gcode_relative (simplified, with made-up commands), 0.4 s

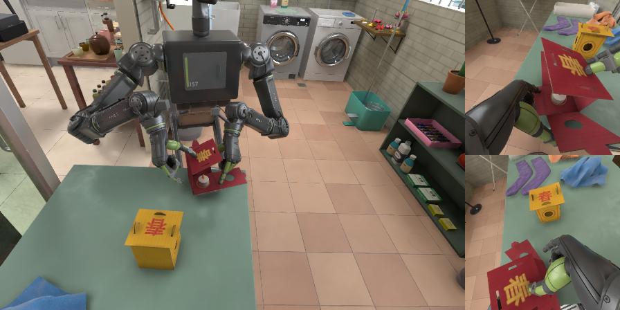R 453 -127 107, 13 73 -67, 72 -53 -44, 51, tips 15 1 125, 15 92 125, 6 43 74, -10 40 66, -21 39 60. L 393 -28 21, 2 -60 -80, -96 -24 16, 70, tips 15 11 123, 16 -104 124, 6 -43 75, -10 -40 66, -22 -39 60. Base. Camera 1010 -165 619, -73 24 -64, 26 96 6

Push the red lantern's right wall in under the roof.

T1 G91 G1 X0.7 Y-0.6 Z1.1
T2 G91 G1 X5.1 Y0.0 Z2.7 A-1.4 B3.0 C0.8 S25.7
T2 M100 (thumb) 1.0 -34.5 3.7
T2 M100 (index) 0.5 32.3 4.2
T2 M100 (middle) 0.2 0.4 -4.2
T2 M100 (ring) 0.1 0.2 -3.2
T2 M100 (little) 1.0 -0.8 -2.5
